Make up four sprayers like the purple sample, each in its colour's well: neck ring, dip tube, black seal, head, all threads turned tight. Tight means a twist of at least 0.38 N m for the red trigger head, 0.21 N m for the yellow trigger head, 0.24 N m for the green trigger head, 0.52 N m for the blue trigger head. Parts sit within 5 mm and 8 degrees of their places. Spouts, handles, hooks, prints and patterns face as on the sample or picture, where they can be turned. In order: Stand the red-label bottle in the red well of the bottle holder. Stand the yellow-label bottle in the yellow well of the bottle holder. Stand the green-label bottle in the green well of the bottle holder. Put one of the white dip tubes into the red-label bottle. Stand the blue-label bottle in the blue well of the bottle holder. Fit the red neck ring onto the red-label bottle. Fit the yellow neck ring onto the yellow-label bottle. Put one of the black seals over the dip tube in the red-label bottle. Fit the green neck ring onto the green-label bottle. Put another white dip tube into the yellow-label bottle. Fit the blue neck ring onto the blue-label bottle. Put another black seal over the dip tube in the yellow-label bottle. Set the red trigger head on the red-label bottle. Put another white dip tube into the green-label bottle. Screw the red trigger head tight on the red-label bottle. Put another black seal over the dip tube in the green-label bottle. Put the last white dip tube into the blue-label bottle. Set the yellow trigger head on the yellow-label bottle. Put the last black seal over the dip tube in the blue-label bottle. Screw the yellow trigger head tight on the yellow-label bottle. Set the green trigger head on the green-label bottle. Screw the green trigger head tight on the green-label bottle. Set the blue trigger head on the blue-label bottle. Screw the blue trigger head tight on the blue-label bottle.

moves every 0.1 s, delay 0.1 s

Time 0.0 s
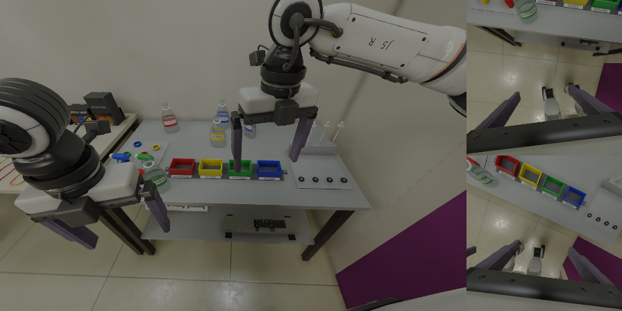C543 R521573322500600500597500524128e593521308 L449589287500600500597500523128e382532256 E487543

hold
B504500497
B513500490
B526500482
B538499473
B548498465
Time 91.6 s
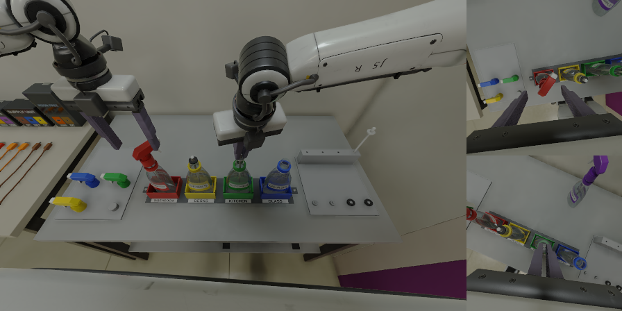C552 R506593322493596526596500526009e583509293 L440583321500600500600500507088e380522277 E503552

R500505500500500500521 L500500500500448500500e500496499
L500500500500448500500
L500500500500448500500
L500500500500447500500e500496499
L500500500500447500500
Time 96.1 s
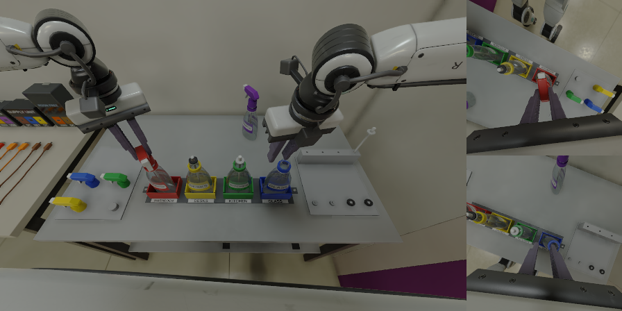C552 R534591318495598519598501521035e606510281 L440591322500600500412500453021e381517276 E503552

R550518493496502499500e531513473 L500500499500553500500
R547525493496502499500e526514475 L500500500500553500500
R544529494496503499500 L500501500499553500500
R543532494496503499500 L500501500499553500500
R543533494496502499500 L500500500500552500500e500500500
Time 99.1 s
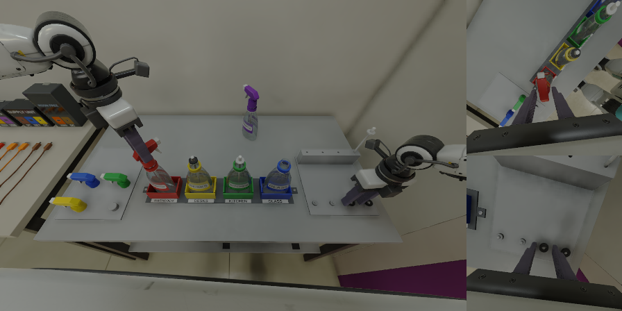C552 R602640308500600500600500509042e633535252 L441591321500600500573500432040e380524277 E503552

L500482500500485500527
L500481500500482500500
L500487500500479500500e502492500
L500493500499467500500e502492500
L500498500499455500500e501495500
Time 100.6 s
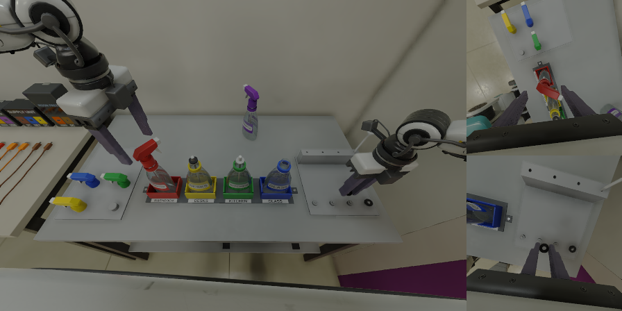C552 R589622310501600500600499509024e632530255 L441583322500600500510500600088e381517276 E503552

R456470506 L500500500501448500500
R456469506 L500500500501448500500
R457470506 L500500500500448500500e500495498
R457470506e477481525 L500500500500448500500
R456470506500500501500e473479525 L500500500500447500500
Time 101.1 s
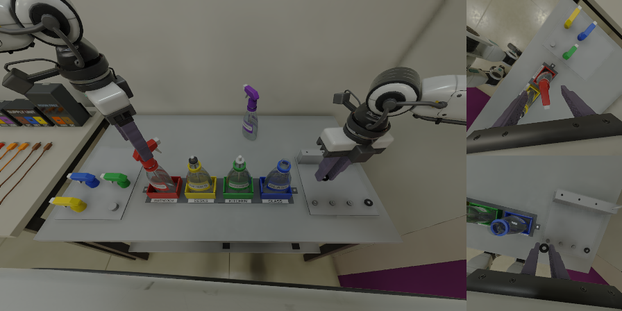C552 R564605314501600500600499509024e622522269 L440584322500600500421500561088e381515275 E503552

R455471506 L500500500500447500500
R453476507 L500500500500448500500
R451481507 L500500500500448500500
R450484507 L500500500500448500500e500495498
R450486507 L500500500501448500500
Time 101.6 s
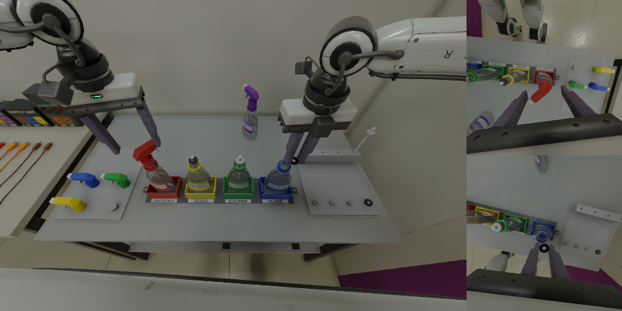C552 R538591317501600500600499509024e604513284 L440584321500600500406500466088e382513275 E503552

R450486507e457490518 L500500500501447500500
R452487507e457491515 L500500500500447500500e501494498
R459488506e463494511 L500500500500448500500
R468491505e472497507 L500501500500450500500
R480494503 L500509499500462500500
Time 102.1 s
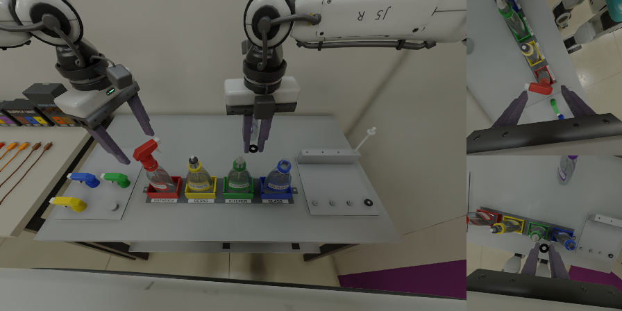C552 R512583321501600500600499509024e581508293 L441584322500600500478500402088e383510274 E503552

R490497502 L500518500500475500460
L500518500500481500460
L501513500500483499460
L500507500500490500500
L499502500500497500460
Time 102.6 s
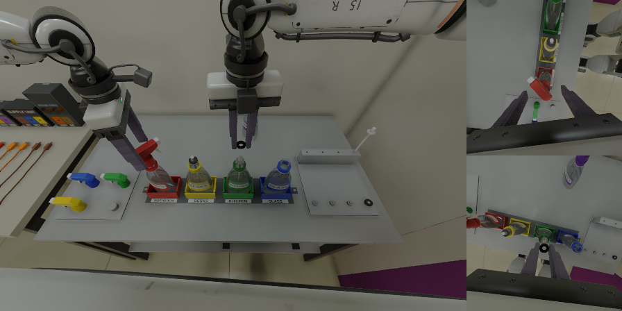C552 R506582322500600500600500509024e576508294 L441591321500600500530500405082e382511275 E503552

L500500500500500500460
L500500500500500500460
L500500500500500500477
hold
hold
hold
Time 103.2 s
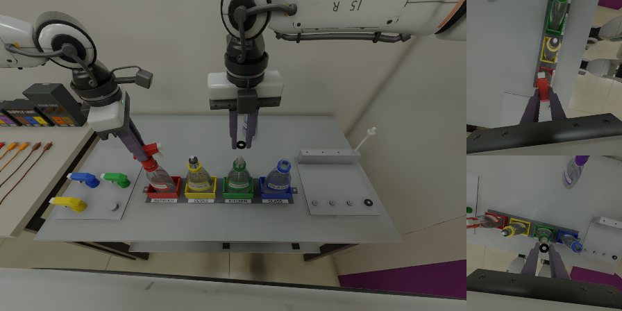C552 R506582322500600500600500509024e576508294 L440591321500600500533500406021e382511275 E503552

R500508500 L500500500500516500500
R499515500 L500500500500532500500e500500500
R499519500 L500500500500542500500
R500520499 L500500500500548500500
R500519500 L500500500500551500500
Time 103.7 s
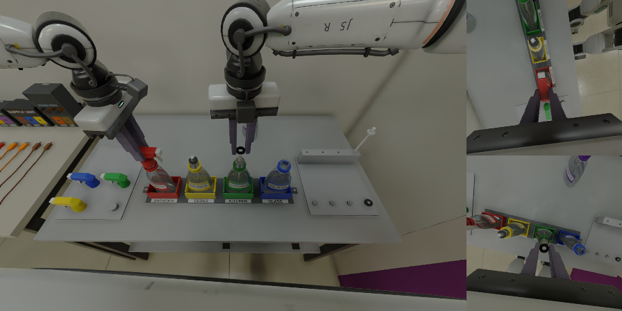C552 R506588322500600500600500509024e576510295 L440591322500600500483500401021e382512275 E503552

R500517500 L500500500500552500500e500503501
R500515500 L500500500500552500500
R500511500 L500500499500552500500
R500507499 L500500499500552500500
R500504500500500500518 L500500500499549500500e500502501
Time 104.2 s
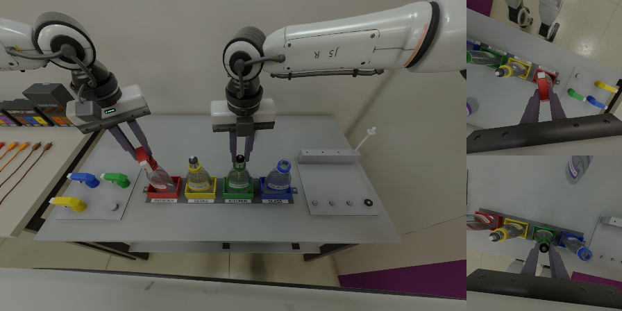C552 R506596322500600500600500509024e576515296 L440592321500600501408500460021e381515275 E503552

L500500500499537500500
R500500500 L500500499500524500500
L500500499500518500500
L500500500499517500500
L500500500499517501500
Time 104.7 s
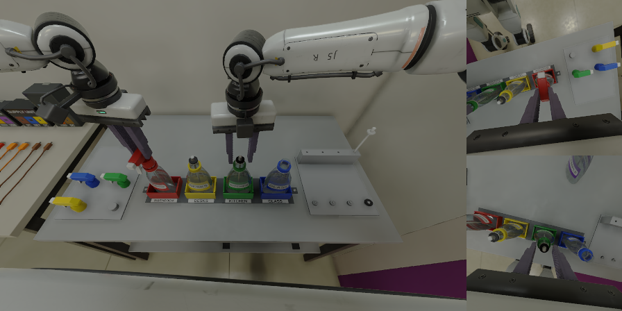C552 R506597322500600500600500509042e576515297 L440592322500600501401500516021e381516275 E503552

L500500499500520501500
L500500499500532500500e500500500
L500500500499544500500
L500500500499550501500
R500499500 L500500500499552500500e500502501
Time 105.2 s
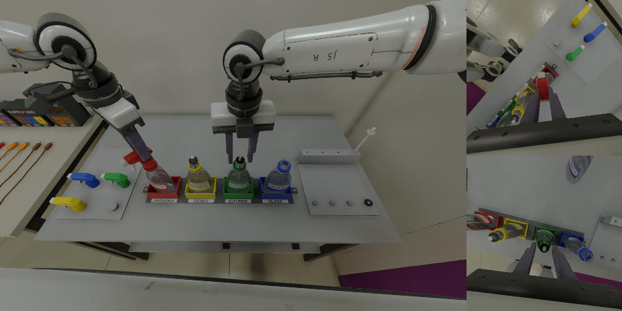C552 R506597322500600500600500509042e576515297 L441592322500600500428500570021e381517276 E503552

R500493500 L499500499500552500500
R501486500 L500500499500550500500
R509479502 L500500500500542501500
R519477505501501500500 L500500500499532501500e501499501
R533486510502503500500e527490489 L500500500500523500500
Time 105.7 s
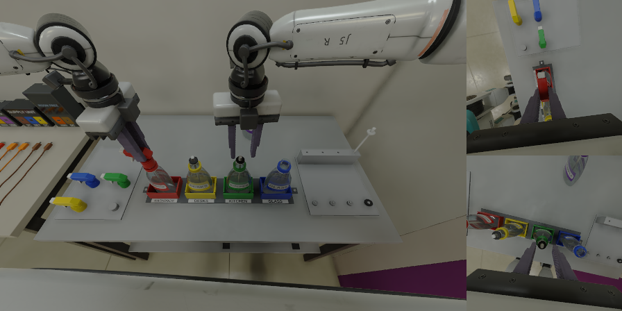C552 R509590322500600501600500509042e577513296 L441592321500600500509500600021e381519276 E503552

R544497513503505500488 L500500500500518500500
R548501515503505500500 L500500500500514501500
R549502515503504500500 L500500500500510501500
R549503514504504500500
R547503513504504500500
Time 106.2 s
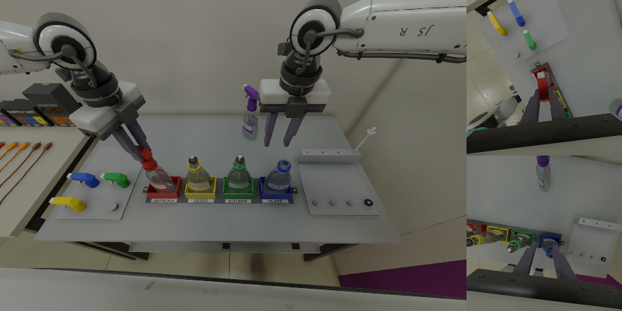C552 R533588330499600507600500501034e596511288 L440592321500600500532500595021e381519276 E503552

R535502511503503499500e520501487 L500500500500503500500
R523501507501502499500e511499492
R517500505501502499500
R516501505501502499500
R516501505501502500500
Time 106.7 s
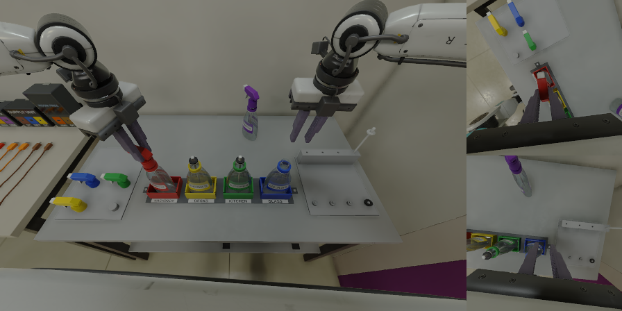C552 R549589334500599511600500496030e608513281 L440592322500600500532500595021e381519276 E503552

R519501506502502500500
R531501509503503499500
R543502512503504499500
R549502515503504500500
R549502515504504500500e518504481
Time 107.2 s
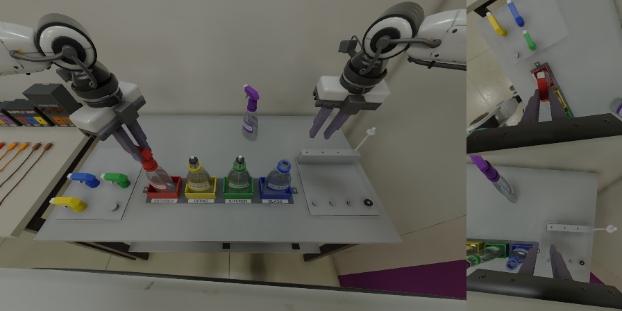C552 R567590340502599515599500490030e615516275 L440592322500600500533500595021e381519276 E503552

R549502515504505499500
R549501515504505499500
R550503514503504499500
R550502514504504499500
R549502514504505499500
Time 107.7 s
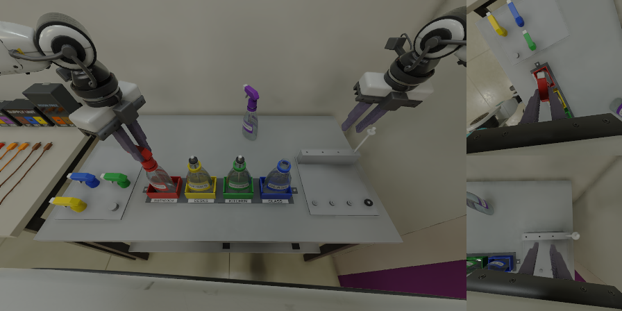C552 R594591348504598521598500482030e624519266 L440592322500600500533500594021e381519276 E503552

R547502514503505499500
R540502512503504498500
R531501509503503498500
R519500506e501499497
R509500503501501500500e500497499
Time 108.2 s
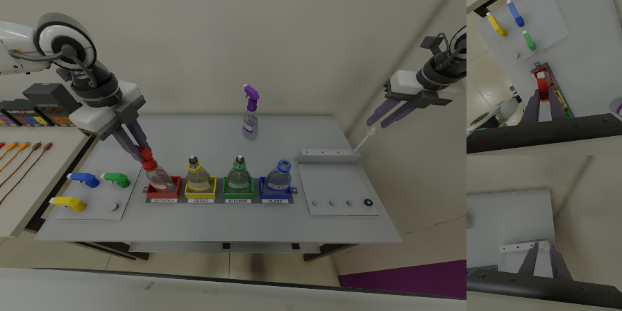C552 R616592354507596526597500475030e627523263 L440592322500600500533500594021e381519276 E503552

hold
R500500500
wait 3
L500500500500504500500
L500500500500506500500
L500500500500507500500
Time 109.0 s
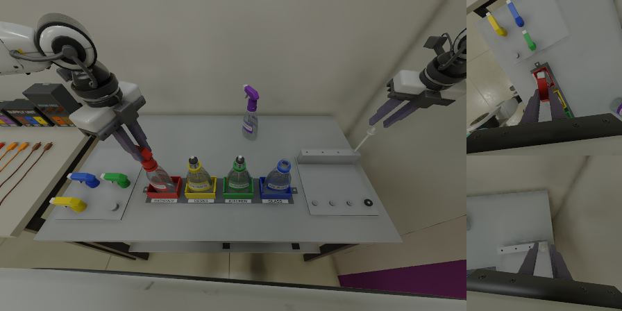C552 R617592354507596527597500474030e627522263 L440592322500600500533500594021e381519276 E503552

L500500500500507500500
hold
hold
R500506500 L500500499500492500500
R499512499 L500500499500482500500
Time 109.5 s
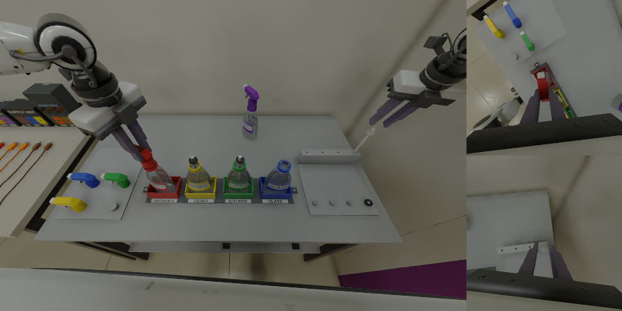C552 R617592354507596527597500474030e627522263 L440592322500600500537500593021e381519276 E503552

R499514499 L500500500500479500500
R500512500 L500500500500482500500
R500509500 L500500500500488500500
R500505500 L501500500500493500500
R500502500 L501500500500496500500
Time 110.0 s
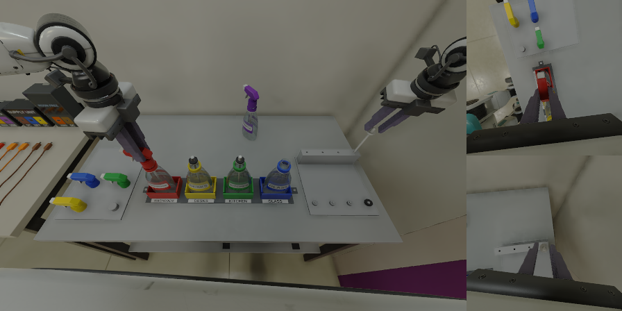C552 R617598354507596527597500474030e627524263 L440592321500600500507500600021e381519276 E503552

L500500500
hold
R500500500500500500477 L500500500500500500529
hold
hold
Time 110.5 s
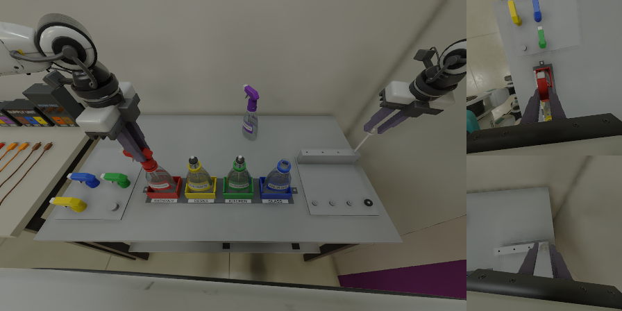C552 R617599354507596527597500474030e627524263 L440592321500600500504500600021e381519276 E503552

hold
hold
hold
L500499500
L500493500
R500499500 L499486500
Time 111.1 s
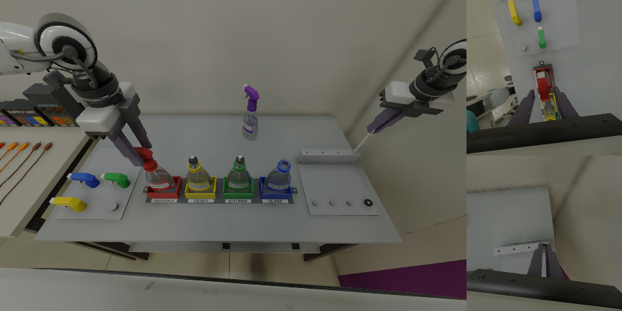C552 R617599354507596527597500474009e627524263 L440591321500600500504500600050e381519276 E503552

R500493500 L494477499e497492493
R500483500 L487472497e494491488
R499467499 L474480493500499500500e487499480
R496455498500499500500 L462493491e480509472
R485457494500498500500 L456506489499499500500e479517470
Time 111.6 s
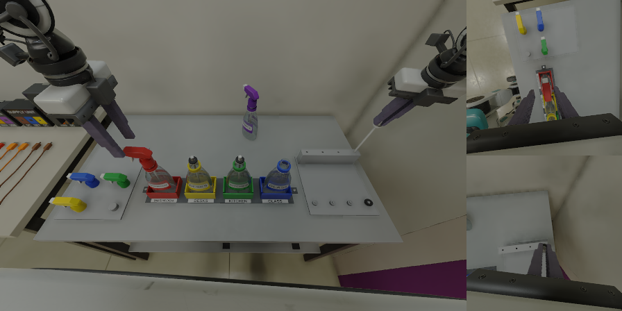C552 R616588354507596527597500474009e627522262 L432580319500600501503499600050e377516270 E503552

R473466489500497500500 L457515489499499500500e481520470
R462475484500495500500 L460523490500499501500e483519469
R455480481500494500500 L462528490500499501500
R452483480499494500500 L462529491
R452483480499494500500 L463530491500499500500
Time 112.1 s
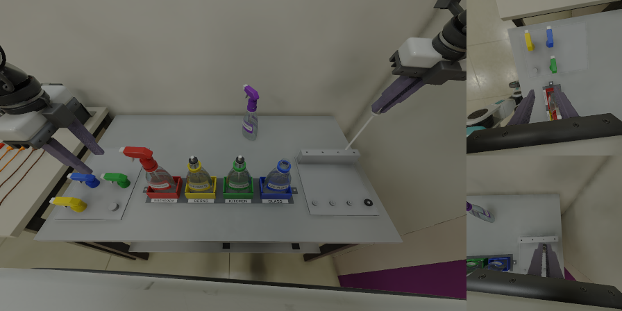C552 R598572346505596528598500483009e627515260 L409591314500600500501500600050e367527253 E503552

R452482480499494500500e493486503 L463530491500498500500
R452482480499494501500e491485505 L463530491
R452483480500493501500e490486507 L463530491500499501500
R452483480500493500500e488485509 L463530491
R452482480499494500500e485483511 L463529491500499501500
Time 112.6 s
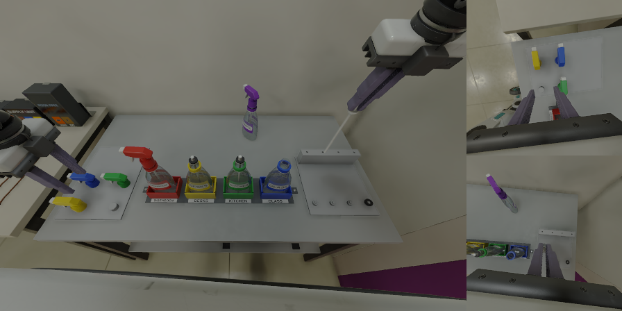C552 R571562335502596528600500495009e623508262 L389608309500600500499500600050e364535239 E503552

R452482480499494501500e482483512 L465528491
R452483480500494501500e481483511 L470524493501499500500
R455484481500494501500e479482511 L477519495501499500500
R462485484499495500500 L486512496
R470489487499496500500 L493505498
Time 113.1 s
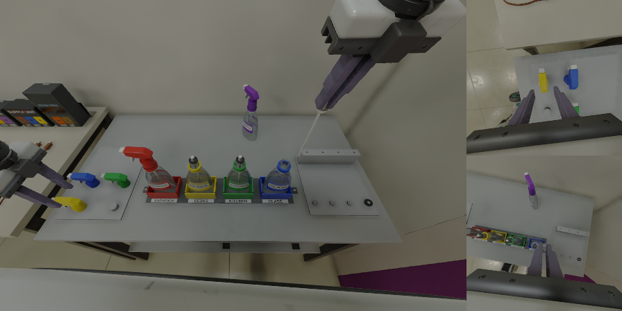C552 R546553324499596528600499506009e613498268 L373622304501600500497500600050e363538232 E503552

R481493492500497501500
R491497496
R497499499
L500500500
hold
hold
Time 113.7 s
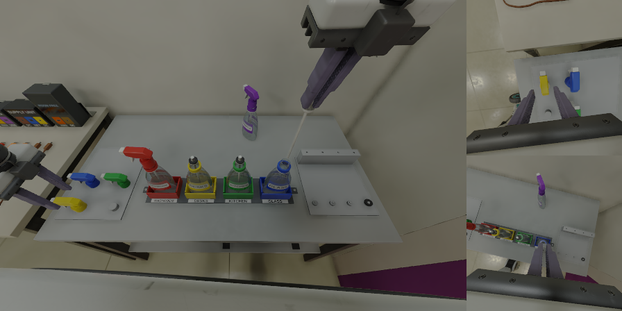C552 R538550321498596528600500509009e607495271 L372622304500600500497500600050e363539231 E503552

hold
R501507500 L501507501
R502515500 L501513502500501500500
R501523501 L501515502
R500529501 L500515501
R500535500e503510504 L500514500
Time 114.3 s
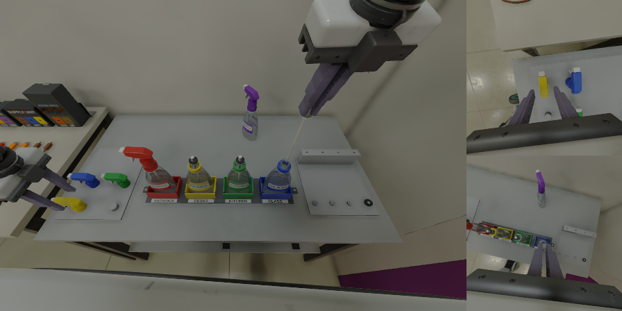C552 R539556321498596528600500509009e609497272 L372627305500600500498500600050e363538233 E503552

R501538499 L500512500
R500539499 L500507500
R500539500 L500504500500500500460
R500537500 L500502500500500500460
R500535500 L500501500500500500460
